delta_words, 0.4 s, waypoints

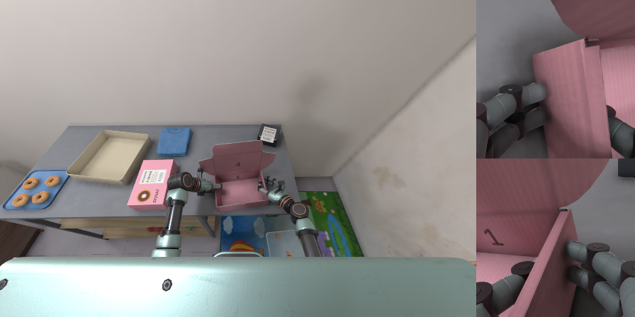R 125 709 363, -50 36 79, 86 21 46, 8, tips 0 -10 143, 12 15 147, -12 16 146. L -103 732 333, 45 85 28, 89 -45 -7, 20, tips 0 23 145, 12 -15 145, -12 -13 145. Base. Head 0 55. Camera 761, 1 82 58, 100 -1 0

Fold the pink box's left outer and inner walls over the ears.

R left 2 down 5 near 1 ccw 1 close 8t500511494i500493498m500490497 L right 3 down 3 near 6 ccw 2 close 20t500477492i500516495m500513495 B500500500
